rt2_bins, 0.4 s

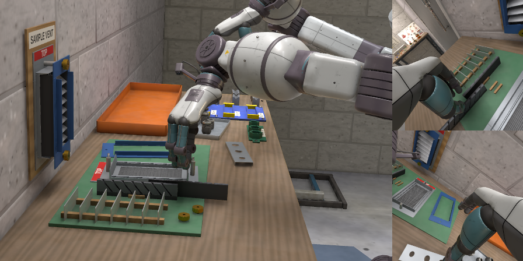R 700 -17 259, 0 0 -100, 100 0 0, 119, tips 21 -14 152, 30 130 154, 6 130 155. L 802 338 100, 1 2 -100, -38 -92 -3, 19, tips 21 -38 153, 30 -78 155, 6 -78 154. Base. Camera 757 1595 512, 2 -96 -26, -100 -3 5

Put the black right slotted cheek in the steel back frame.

0 128 128 128 128 128 128 0 128 128 128 128 128 128 128 128 128 115 131 121 129 127 171 213 128 128 128 128 128 128 128 128 128 128 128 128
